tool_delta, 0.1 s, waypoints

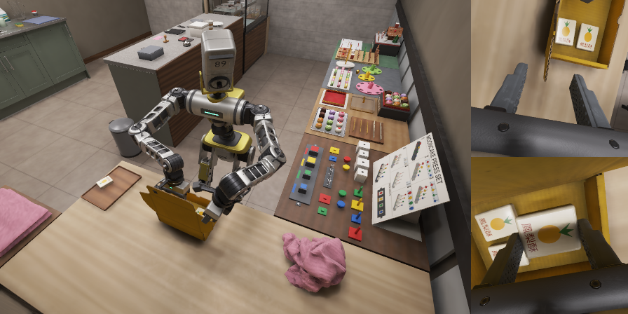R -250 826 581, -9 98 -19, -91 0 41, 63. L -87 694 449, -38 91 17, 41 1 91, 50. Base. Camera 1780, 0 69 72, 100 0 0

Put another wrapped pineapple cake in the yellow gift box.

R496500513500500500497 L500499501 B500500500
